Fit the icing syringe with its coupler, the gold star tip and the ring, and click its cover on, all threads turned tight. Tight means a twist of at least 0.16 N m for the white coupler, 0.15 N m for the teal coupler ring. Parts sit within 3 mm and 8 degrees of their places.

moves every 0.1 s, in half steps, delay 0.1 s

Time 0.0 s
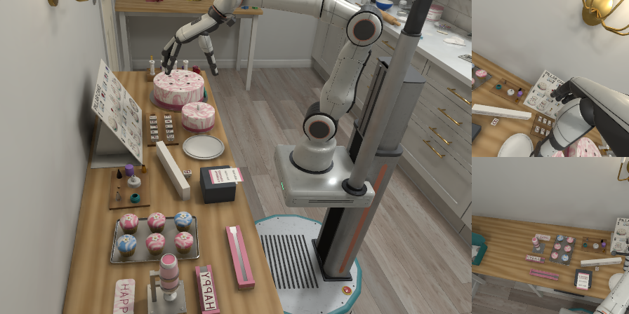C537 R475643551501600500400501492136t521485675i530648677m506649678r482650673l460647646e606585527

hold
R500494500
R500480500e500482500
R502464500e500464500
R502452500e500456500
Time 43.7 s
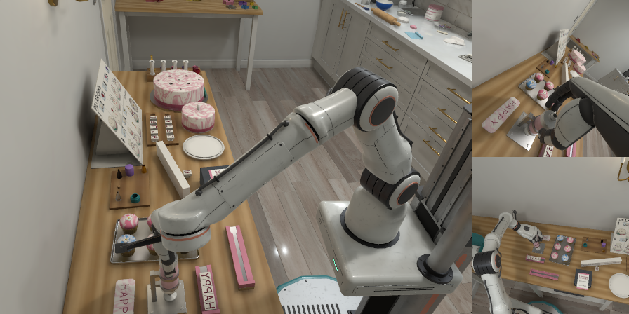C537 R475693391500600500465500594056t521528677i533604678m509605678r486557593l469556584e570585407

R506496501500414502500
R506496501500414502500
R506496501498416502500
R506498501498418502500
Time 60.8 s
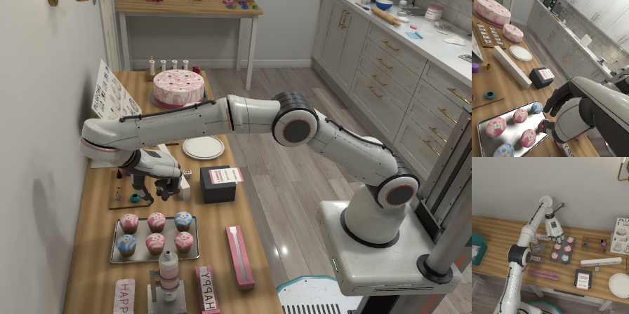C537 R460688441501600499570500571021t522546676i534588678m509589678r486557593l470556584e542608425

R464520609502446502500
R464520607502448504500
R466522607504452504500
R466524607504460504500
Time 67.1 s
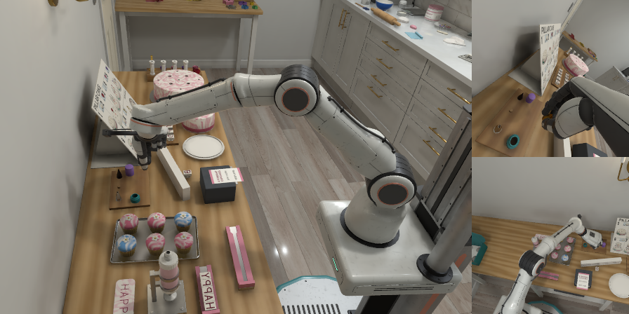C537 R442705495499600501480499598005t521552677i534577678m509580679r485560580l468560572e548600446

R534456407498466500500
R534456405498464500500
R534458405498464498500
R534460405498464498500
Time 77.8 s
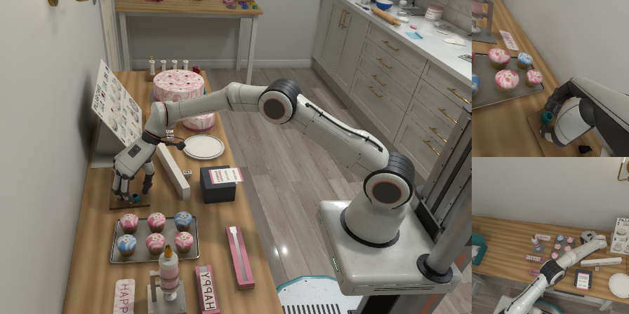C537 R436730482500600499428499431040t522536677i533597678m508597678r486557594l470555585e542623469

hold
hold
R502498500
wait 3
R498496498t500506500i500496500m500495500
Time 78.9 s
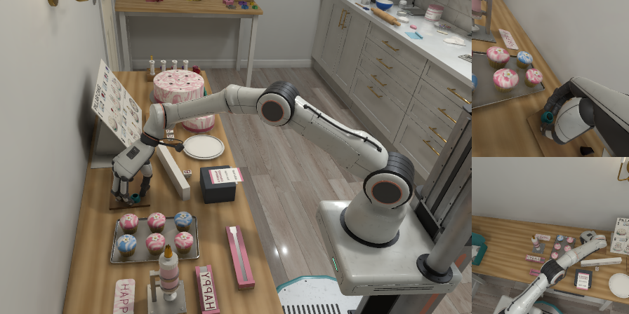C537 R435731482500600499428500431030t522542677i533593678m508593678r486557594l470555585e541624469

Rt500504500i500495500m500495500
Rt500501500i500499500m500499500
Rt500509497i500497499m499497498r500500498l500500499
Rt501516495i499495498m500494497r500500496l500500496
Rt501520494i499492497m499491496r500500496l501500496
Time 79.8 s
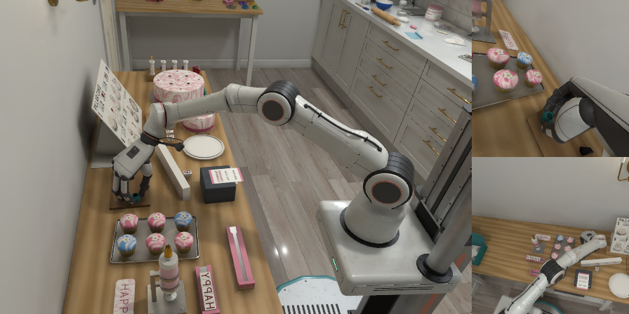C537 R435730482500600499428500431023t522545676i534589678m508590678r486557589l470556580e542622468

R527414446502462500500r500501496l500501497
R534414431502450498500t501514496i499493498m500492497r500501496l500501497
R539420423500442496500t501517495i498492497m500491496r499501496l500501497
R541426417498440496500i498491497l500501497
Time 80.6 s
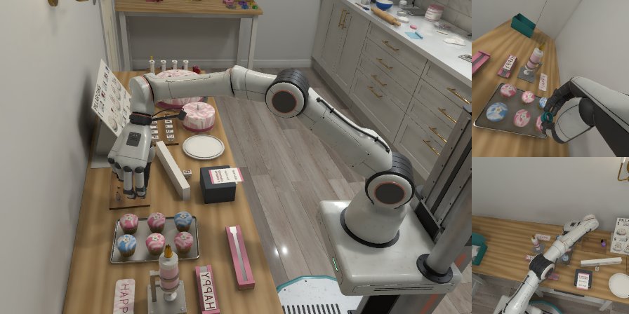C537 R448695453498600500490500401023t522545676i534589678m509589677r486559580l469559573e544610456

R544442408498440496500
R546446406499446494500
R547448404501454494500
R547448404500468496500
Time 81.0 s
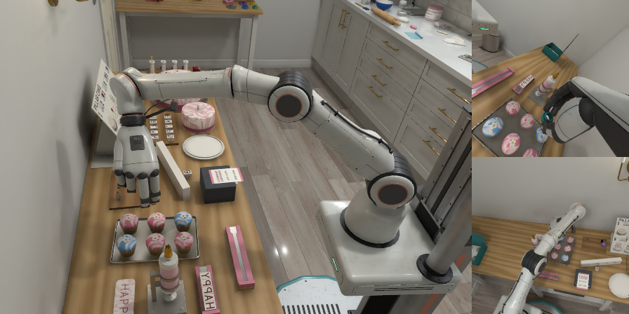C537 R457683433498600500533501406023t522545676i534589678m509590678r486561580l469559572e544606446

R549454404498482496500
R551458402498492496500
R551464402
R549476400
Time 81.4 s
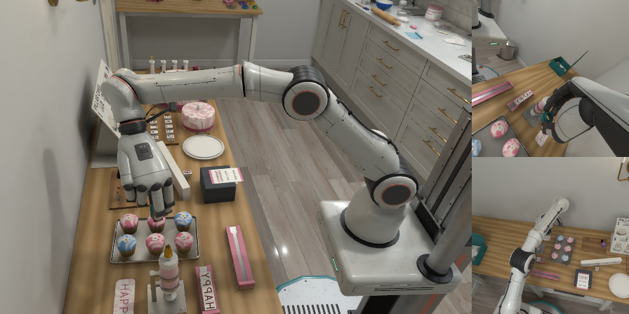C537 R467673412499600500548501412023t522545676i534589678m509590678r486561580l469559572e549597436

R546492410
R534516437
R517530469
R505524490
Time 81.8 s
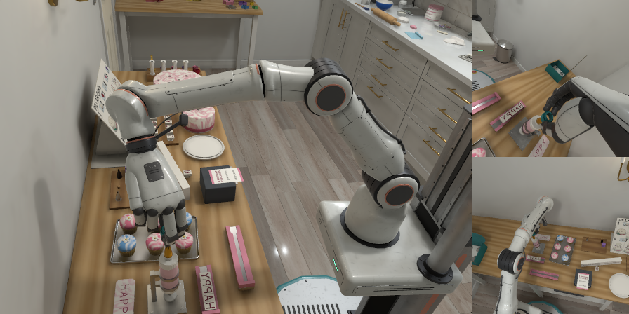C537 R475670394500600501548501412023t522545676i534589678m509590678r486561580l469559572e557590428

hold
R504498502
hold
hold
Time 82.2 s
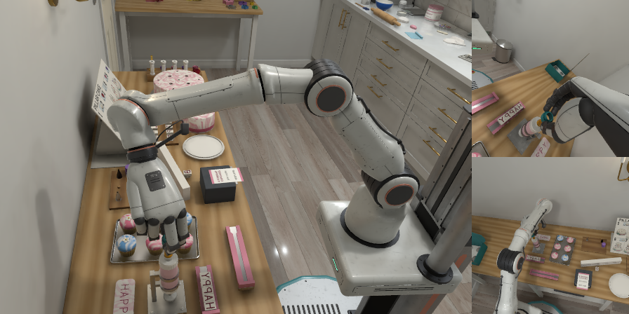C537 R476675392501600500548500412023t522545676i534589678m509590678r486561580l469559572e557590428

hold
hold
hold
R502500504
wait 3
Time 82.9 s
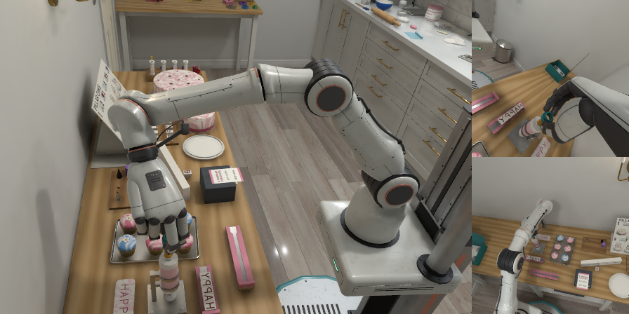C537 R476675392501600500548500412023t522545676i534589678m509590678r486561580l469559572e557590428

R498512500
R496528500
R498540500
R500540500
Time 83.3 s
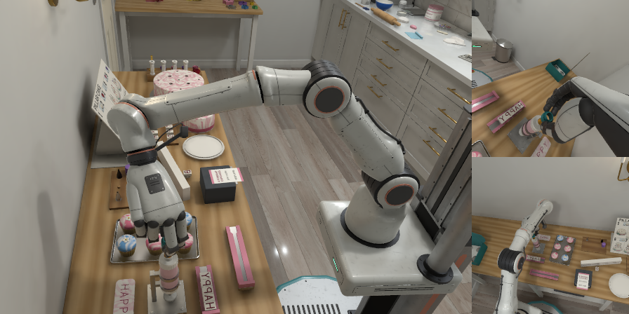C537 R475678392501600500548500412023t522545676i534589678m509590678r486561580l469559572e555591428

R502536502
R502528502
R502514502
Rt501516495i498490497m500491497
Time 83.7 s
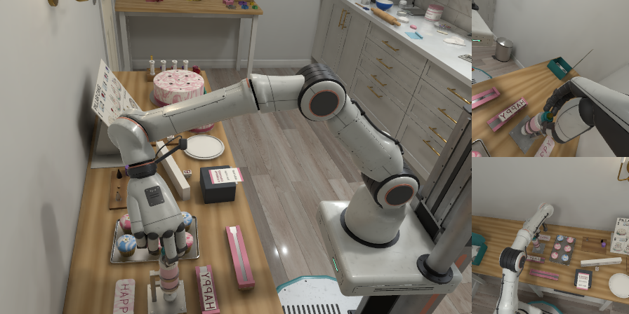C537 R475686392501600500548499412023t522546676i534590678m509590678r486561580l469559572e553593428

hold
hold
R504502504500526500500
R504502502500554500500
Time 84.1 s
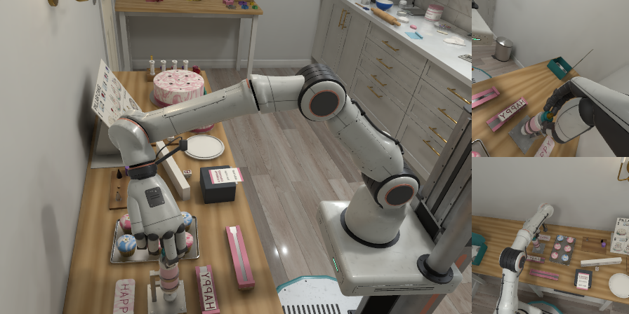C537 R475686392501600500546500411023t522546676i534590678m509590678r486561580l469559572e553593428

R504502504500572502500
R504502502500582502500
R504502502500586502500
R504502502498584504500
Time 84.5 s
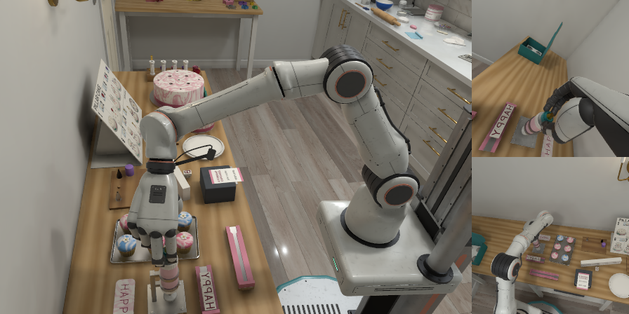C537 R476686392502600500491501400023t521545676i534589678m509590678r486561580l469559572e565583431

R504502502500578504500
R504502502500574504500
R504502500500566504500
R504500500500558504500
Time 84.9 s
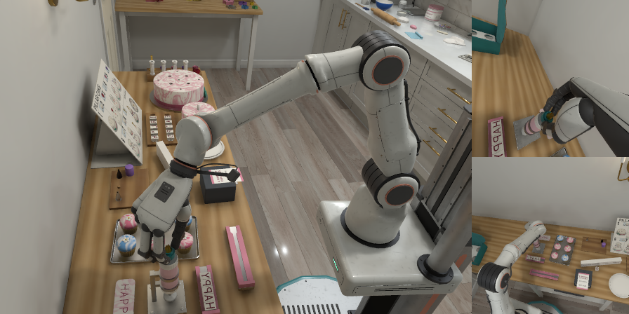C537 R476687392501600499443500418023t521545676i534589678m509590678r486561580l469559572e581574430

R502502500502548502500
R502502500502542502500
R502502500502536502500
R502502500500530502500
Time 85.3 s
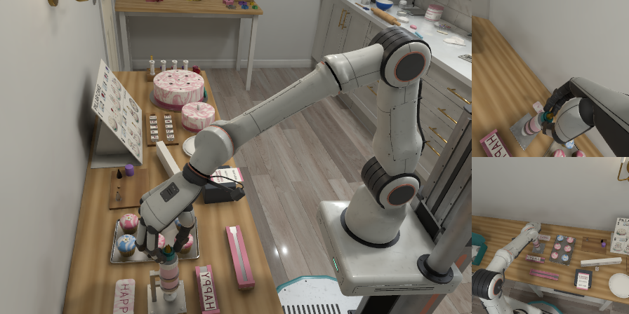C537 R476687392501600499416500446023t521545676i534589678m509589678r486561580l469559572e590571429

R502502502500528500500
R502502500502524500500
R502502500502522500500
R502502500500522500500
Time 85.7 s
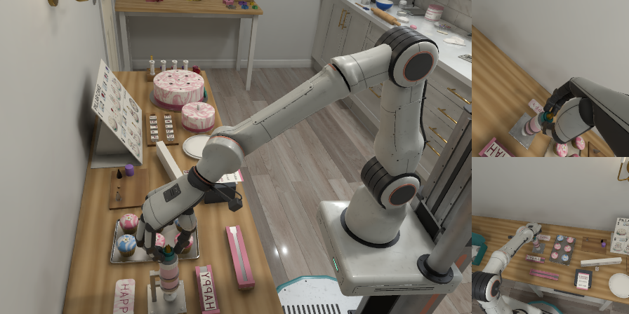C537 R476687391500600500406500467023t521545676i534589678m509590678r486561580l469559572e593570428

R502502500500522502500
R502502500502524502500
R502502500502524500500
R500502500500524500500
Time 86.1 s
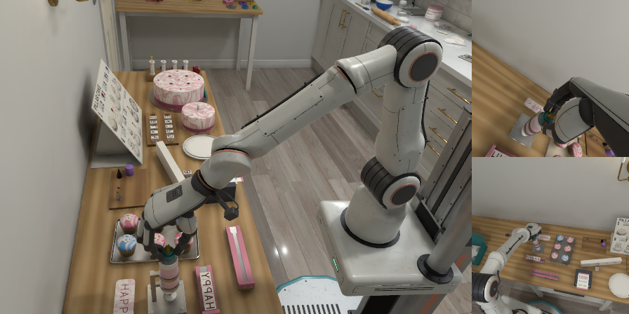C537 R476687391500600499402500482023t521545676i534589678m509590678r486561580l469559572e594570427

R500502500500528500500
R502502500500534500500
R502502500500542500500
R500502500502552500500t503517495
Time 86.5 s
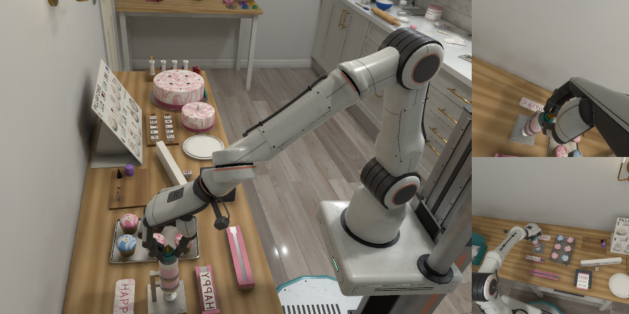C537 R476687391500600499400500507023t521545676i534589678m509590678r486561580l469559572e594570426

R500502500502566498500
R500502500500578498500
R498502500500584500500
R498502500502586500500
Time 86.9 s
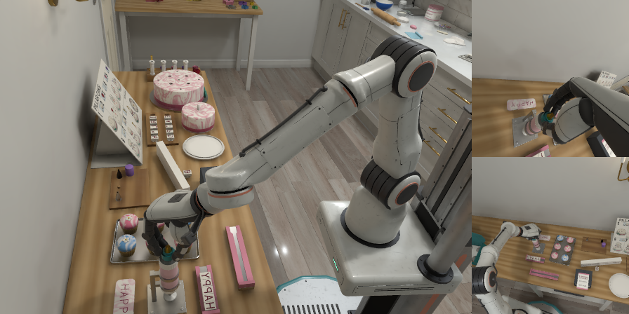C537 R476687391500600498418501557023t521545676i534589678m509590678r486561580l469559572e589572420

R498502500502586498500
R498504500502588498500
R498504500502588498500
R498502502500588498500
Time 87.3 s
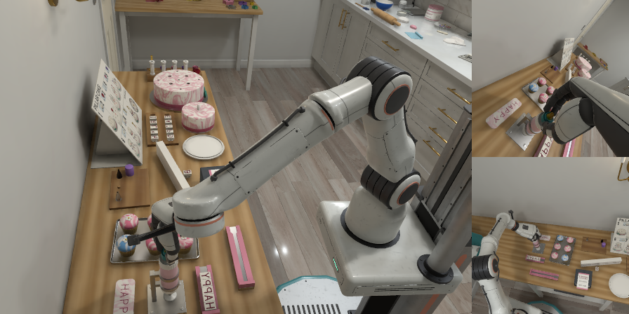C537 R476687391499600500470500595023t521545676i534588678m509590678r486561580l469559572e576580410

R498504504500588498500
R498504504500588498500
R500504504498588498500t504518495i498491497
R499504506498588498500
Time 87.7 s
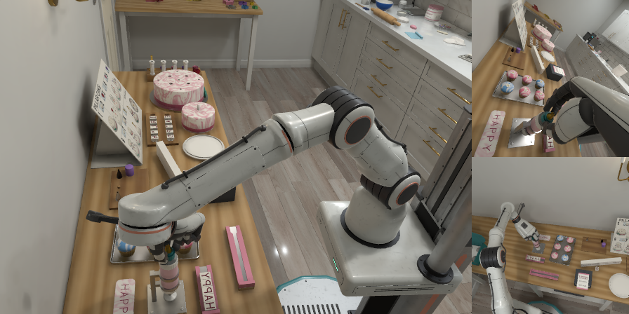C537 R475687391499600501535499594023t521545676i534588678m509590678r486561580l469559572e560594404

R499504506498588498500
R499504506498588500500
R499504506498588500500
R499502506498588498500
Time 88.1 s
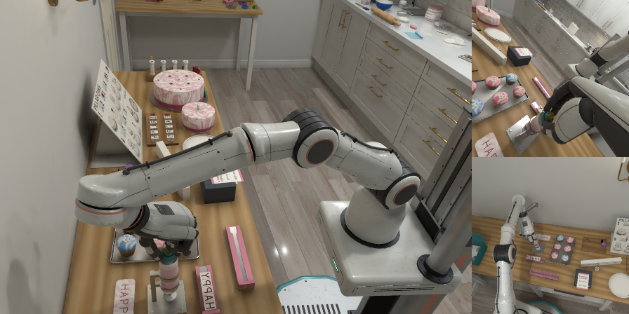C537 R475687391499600501585500552023t521545676i533589677m509590678r486561580l469559572e547608405

R499502506498574498500
R501502506498556500500
R502502504498532502500
R502502504498512500500
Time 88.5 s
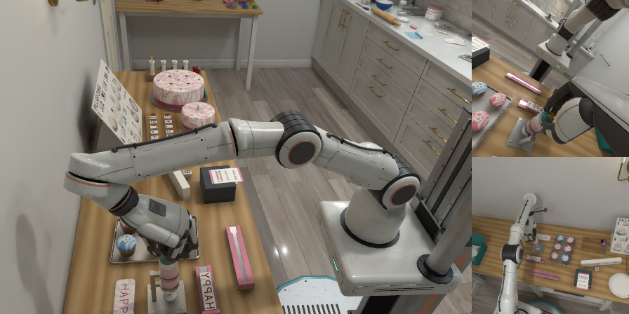C537 R475687391500600501600500505023t522545676i533589677m509590678r486561580l469559572e541614411

R500502504498502500500
hold
hold
Rt502513497i499493498m500494498
R502502504500496500500t501504499i500497499m500498499
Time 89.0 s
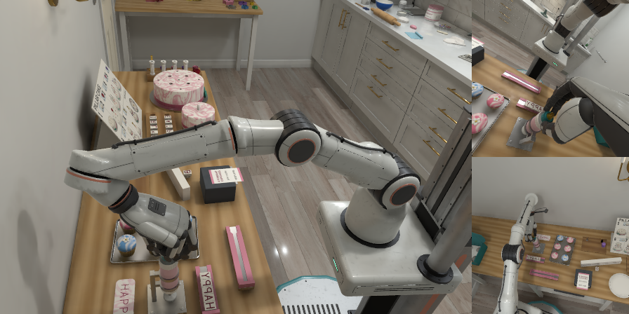C537 R475687391500600500600500503023t522545676i533589678m509590678r486561580l469559572e541613412

R502502504500488500500t500499500i500501500m500501500
R502502504500480500500t500499500m500501500
R502502504500464500500t500498500i500502500m500502500
R502500502500446500500t500498500i500502500m500502500
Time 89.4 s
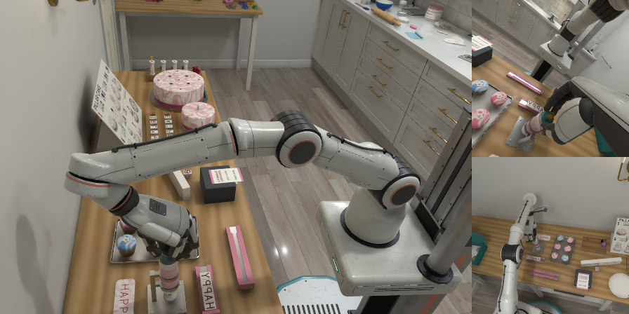C537 R475687391501600500599499514027t522543676i533591678m509591678r486561580l469559572e541613411

R502498500502430502500t500494500i500506500m500506500r500499502l500499502
R502498500502418502500t500493500i500507500m500507500r500500505l500500504
R504496498502412500500i500505500r500498505l500499505
R504496498502410500500m500502500r500495506l502496506
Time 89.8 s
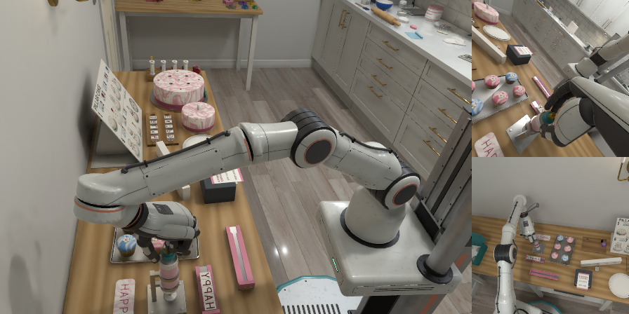C537 R475688391500600499576500565039t522537676i534597678m509598678r486560583l469559575e546608406

R504496498502410502500r500496506l501497507
R504496500502410502500t500499500m500499500r500498505
R504496500502410502500r500500503l500501504
R504496500502410502500r500500503l501500502
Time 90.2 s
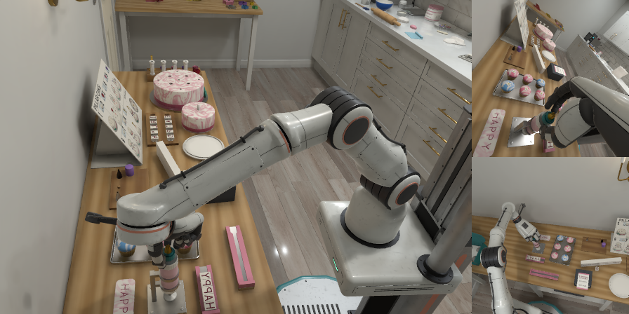C537 R475688391501600500517500598042t522535676i534598678m509599678r486556590l469556583e560594404

R506496501500410502500
R506494501500410504500r500501502
R504494500500410504500r500501502
R504496500500410502500
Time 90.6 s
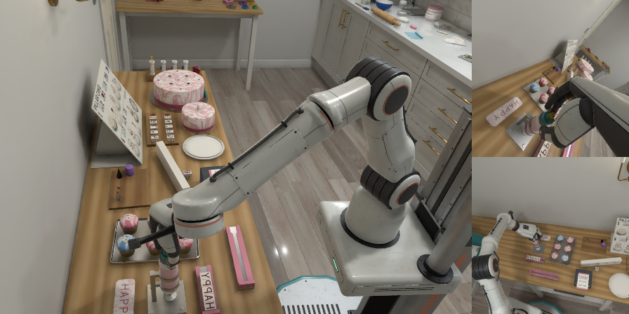C537 R476688391501600500458500591042t522535676i534598678m509598678r486556592l470556584e576580410

R506496503500412502500
R506496505498414502500
R506496505498420502500
R504496504498428502500
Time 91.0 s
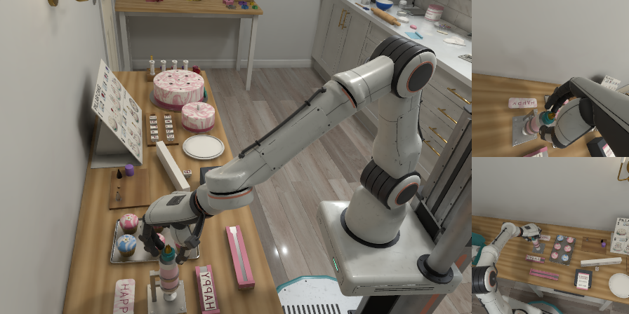C537 R476688391501600501410501544042t522535676i534598678m509598678r486557594l470556584e589572420

R502494504498444504500
R501494506496458504500
R502496504496466502500
R500496504498470500500
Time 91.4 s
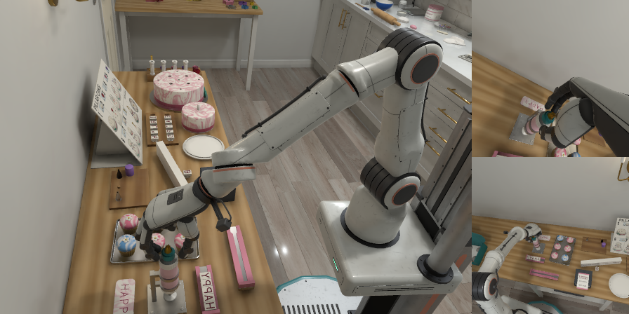C537 R477688391500600501400500499042t522535676i534598678m509598678r486557594l470556584e594570426

R500496504498474500500
R500498504498478502500
R502498502498478502500
R502498504500478500500
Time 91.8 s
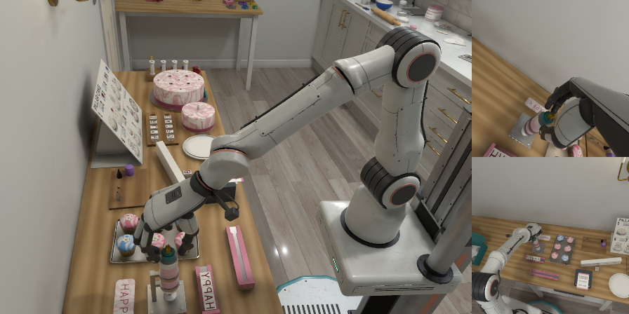C537 R476688391500600500403500476042t522535676i534598678m509598678r486557594l470556584e594570427

R502498504500478500500
R502498502498476500500
R502498502498474500500
R500498502500472500500
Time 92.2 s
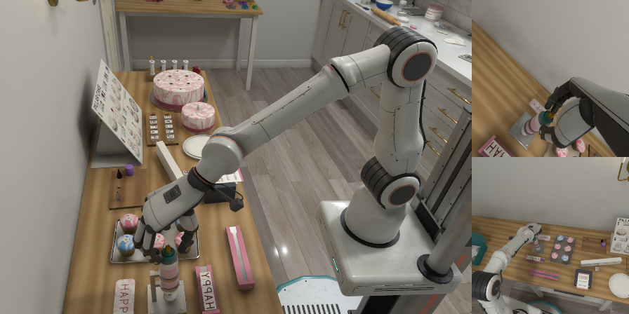C537 R476687392500600500409500459042t522535676i534598678m509598678r486557594l470556584e592570428

R502498502500468500500
R502498502500462500500
R500498504498454500500
R502500504498448500500
